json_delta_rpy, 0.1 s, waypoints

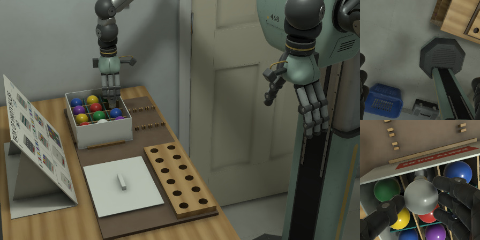R 424 -565 133, 1 0 -100, 41 91 1, 39, tips 0 -27 145, 23 24 146, 0 30 147, -23 24 146. L 396 294 447, 0 0 -100, 0 -100 0, 126, tips 0 76 145, 23 -74 147, 0 -74 147, -23 -74 147. Base. Camera 1145 987 1014, -47 -72 -51, -84 55 0

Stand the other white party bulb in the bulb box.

{"right": {"position": {"x": -0.4, "y": 0.7, "z": -5.8}, "rotation": {"roll": -0.3, "pitch": -0.2, "yaw": 0.1}, "grip": 0.20, "thumb": {"thumb_x": 0.0, "thumb_y": 4.3, "thumb_z": -1.3}, "index": {"index_x": 0.0, "index_y": 0.0, "index_z": 0.2}, "middle": {"middle_x": 0.0, "middle_y": -8.1, "middle_z": -1.4}, "ring": {"ring_x": 0.0, "ring_y": 0.2, "ring_z": -0.3}}, "left": {"position": {"x": -0.8, "y": 0.3, "z": 0.1}, "rotation": {"roll": -0.3, "pitch": -0.1, "yaw": 0.0}}}
